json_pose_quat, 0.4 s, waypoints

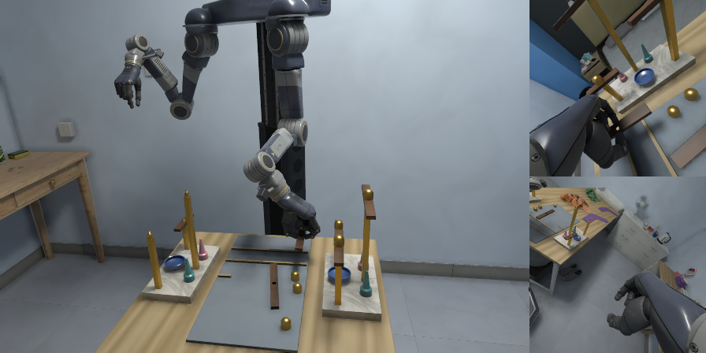R 332 -328 400, -1 -1 -100, 86 50 -1, 15, tips 15 26 124, 15 68 125, 6 43 74, -10 41 66, -21 39 59. L 297 415 68, 0 0 -100, 53 -85 0, 7, tips 18 -31 107, 18 -61 108, 7 -43 68, -9 -40 60, -21 -40 54. Base. Camera 1044 996 605, -68 -65 -34, -67 74 -5
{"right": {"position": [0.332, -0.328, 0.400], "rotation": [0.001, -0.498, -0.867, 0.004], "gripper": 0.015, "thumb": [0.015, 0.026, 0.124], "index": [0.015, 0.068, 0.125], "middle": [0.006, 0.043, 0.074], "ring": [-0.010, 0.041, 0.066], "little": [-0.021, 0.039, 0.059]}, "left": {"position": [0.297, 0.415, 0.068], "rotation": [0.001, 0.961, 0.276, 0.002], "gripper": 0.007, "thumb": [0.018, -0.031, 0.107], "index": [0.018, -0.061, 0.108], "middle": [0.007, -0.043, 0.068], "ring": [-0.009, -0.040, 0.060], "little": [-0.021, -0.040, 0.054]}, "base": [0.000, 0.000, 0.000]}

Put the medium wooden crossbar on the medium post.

{"right": {"position": [0.332, -0.329, 0.400], "middle": [0.006, 0.043, 0.075], "ring": [-0.010, 0.041, 0.065], "little": [-0.022, 0.039, 0.059]}, "left": {"position": [0.260, 0.379, 0.118], "rotation": [0.000, 0.961, 0.276, 0.001], "gripper": 0.000, "thumb": [0.017, -0.033, 0.105], "index": [0.019, -0.057, 0.107], "middle": [0.007, -0.043, 0.065], "ring": [-0.010, -0.041, 0.058], "little": [-0.021, -0.041, 0.052]}}
